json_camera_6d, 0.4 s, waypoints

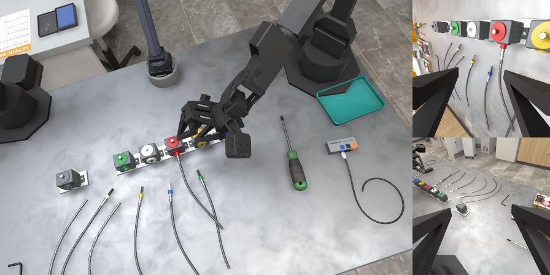R -680 -59 546, 77 63 11, -59 76 -28, 66. L -38 3 653, -61 52 60, 74 8 67, 50. Camera 721, -11 -41 -90
{"right": {"position": [-0.680, -0.059, 0.546], "rotation": [0.258, -0.149, -0.955, -0.588, 0.760, -0.277], "gripper": 0.066}, "left": {"position": [-0.038, 0.003, 0.653], "rotation": [-0.297, -0.852, 0.431, 0.735, 0.084, 0.673], "gripper": 0.050}}

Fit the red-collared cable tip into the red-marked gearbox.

{"done": true}
